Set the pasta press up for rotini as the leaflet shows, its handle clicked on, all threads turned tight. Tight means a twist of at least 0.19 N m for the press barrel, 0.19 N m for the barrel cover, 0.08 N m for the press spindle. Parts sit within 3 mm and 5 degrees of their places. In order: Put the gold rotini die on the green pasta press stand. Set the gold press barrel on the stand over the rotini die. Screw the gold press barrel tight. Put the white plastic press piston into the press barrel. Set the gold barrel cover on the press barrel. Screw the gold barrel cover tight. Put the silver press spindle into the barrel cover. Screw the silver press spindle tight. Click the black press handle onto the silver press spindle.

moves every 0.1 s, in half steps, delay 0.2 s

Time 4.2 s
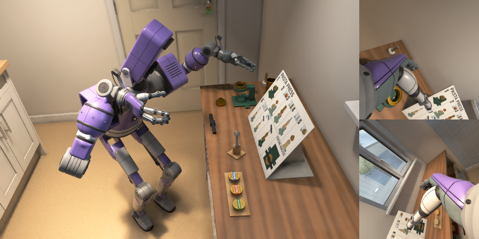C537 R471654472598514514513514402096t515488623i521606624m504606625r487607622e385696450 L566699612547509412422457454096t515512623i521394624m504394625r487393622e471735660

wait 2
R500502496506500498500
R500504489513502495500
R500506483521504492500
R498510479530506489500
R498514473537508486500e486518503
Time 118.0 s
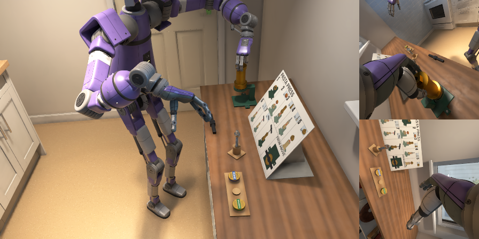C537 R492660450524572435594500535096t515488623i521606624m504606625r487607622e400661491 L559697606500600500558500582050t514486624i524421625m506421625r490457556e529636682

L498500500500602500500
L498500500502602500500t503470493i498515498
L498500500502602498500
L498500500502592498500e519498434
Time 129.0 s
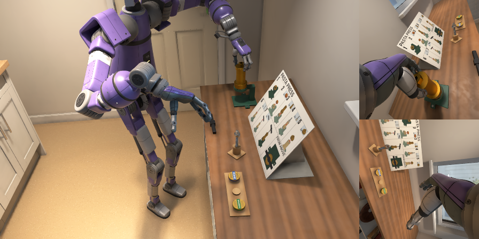C537 R492660450524572435594500535096t515488623i521606624m504606625r487607622e400661491 L559697606500600500450500587050t515485624i524420626m506419625r490460559e520632694

L500500500500576500500
L498500500500588500500r500499499e533508459
L498500498500600500500
L498500498500588500500
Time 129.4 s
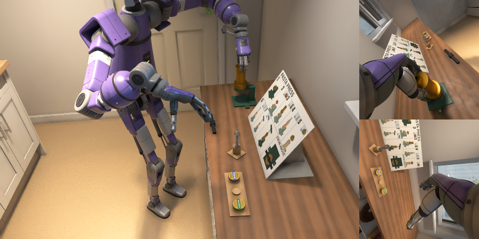C537 R492660450524572435594500535096t515488623i521606624m504606625r487607622e400661491 L559697606500600500504500600050t515485624i524420626m506420625r490459557e524633689

L498500498500572500500t502471493r500499499
L498500500500564500500
L498500500500562500500
L498500500502562500500e525502450
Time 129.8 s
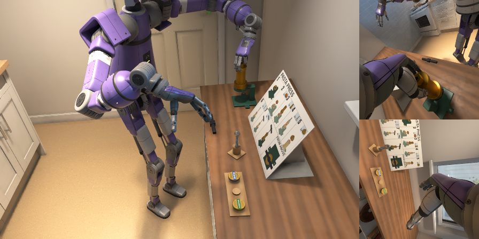C537 R492660450524572435594500535096t515488623i521606624m504606625r487607622e400661491 L559697606500600500566501575050t519486624i524421626m506421625r490457556e532637677

L498500500502562500500t495471494m501513497
L498500500500562498500t493472494i499514498
L498500500500560498500t489473494m501511498
L500500498502540500500t486476494i499511498
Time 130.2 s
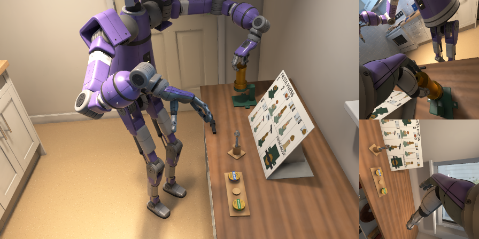C537 R492660450524572435594500535096t515488623i521606624m504606625r487607622e400661490 L559697606499600500590501543048t524485624i524422626m505422625r490457556e537638666

Lt484480496i500508499m501509498
Lt483484497i500505499m501508498
Lt484486497i500504499m501507498
Lt492490499i500503500m501506499
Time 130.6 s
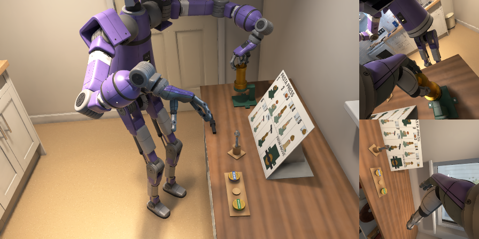C537 R492660450525572435594500535096t515488623i521606624m504606625r487607622e400661490 L558697607499600501598501522046t525484624i524424625m506421625r490457556e538638663

L502500490498502498500t495496500i500501500m500502500
Lt500501500i499500500m499500500
L502500492498500498500t499501500i499499500m500499500
L502498492500498498500t498501500i500498500m500498500
L502482496t498501500i500498500m500497500
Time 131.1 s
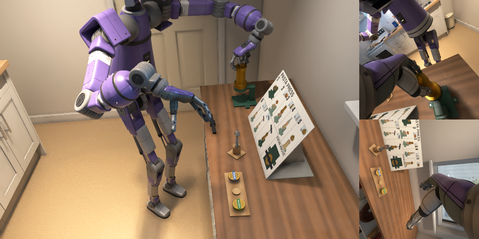C537 R492660450524572435594500535096t515488623i521606624m504606625r487607622e400661490 L558697607499600500598501522050t528486624i524422625m505420625r490457556e538638663

L502462498t497504500i500495500m500495500r500500501
L500444496500498498500t493506500i500494500m500495500r500502505
L498440490500494500500t492505500m500498500r500503506e502472504
L493462466500482500500t493502500r500502507e504482494
